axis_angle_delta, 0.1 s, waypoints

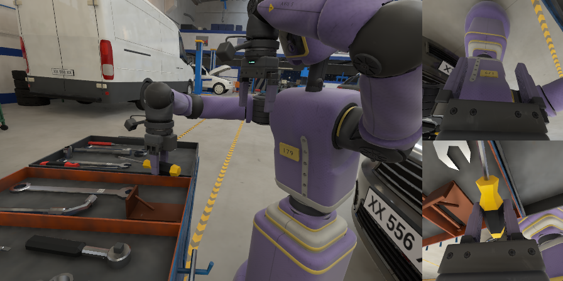R 450 -161 741, 0 0 -100, -79 -61 0, 29. L 286 -18 921, -4 0 -100, 0 -100 0, 68. Camera 608 306 970, -53 -80 -30, -84 53 7

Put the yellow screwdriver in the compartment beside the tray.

right position: 0.0 0.7 -0.4; rotation: 0.01 0.01 1.00 4.9; gripper: 0.0
left position: -0.1 0.0 0.0
